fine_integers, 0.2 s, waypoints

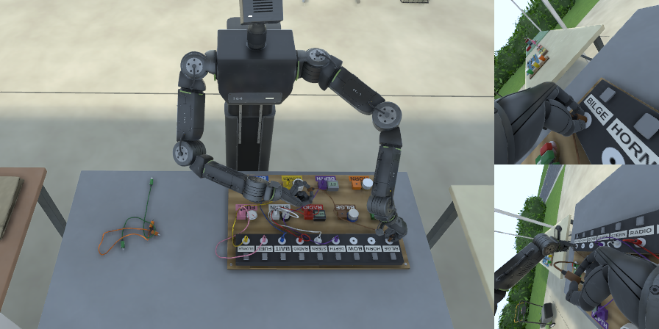R 448 185 225, -50 86 10, 66 45 -60, 3, tips 15 27 91, 15 48 92, 5 37 56, -9 35 50, -18 34 45. L 558 485 59, 1 -6 -100, -17 -98 6, 2, tips 9 -27 104, 17 -45 106, 6 -38 53, -9 -36 47, -18 -35 43. Base. Camera 1261 -97 1436, -61 4 -79, 4 100 3
44828,18487,22524,-11082,-9835,-3278,338,1476,2676,9073,1526,4804,9206,538,3743,5569,-873,3484,4955,-1787,3392,4508,55763,48506,5911,30724,-2684,240,163,945,-2737,10443,1659,-4487,10589,555,-3834,5254,-880,-3581,4680,-1846,-3537,4251,0,0,0

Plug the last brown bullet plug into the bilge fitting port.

44755,18484,22552,-11081,-9857,-3296,0,1452,3016,8890,1542,4435,9014,536,3745,5583,-889,3484,4948,-1738,3392,4520,55535,48651,5965,30762,-2656,172,0,1345,-3537,10243,1559,-3687,10289,555,-3734,5554,-880,-3581,4780,-1746,-3437,4451,8,-1,0
